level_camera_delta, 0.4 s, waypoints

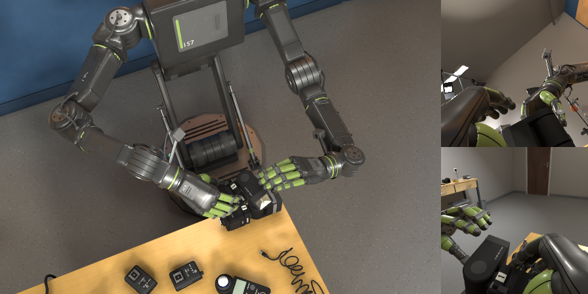R -37 1003 483, 62 73 28, 57 -18 -80, 41, tips 15 17 124, 21 73 126, 4 74 125, -12 73 121, -28 71 109. L 62 996 500, -86 36 -36, 34 93 14, 92, tips 15 7 124, 21 -100 126, 4 -102 125, -12 -101 122, -27 -100 105. Camera 1178, -5 85 52, 100 6 0

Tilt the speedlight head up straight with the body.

R499498501500500500486t504532491i500481495m500492498r500496500l500500500 L493503497497502502498t500499500i500500499m500501500r500501500l500500500
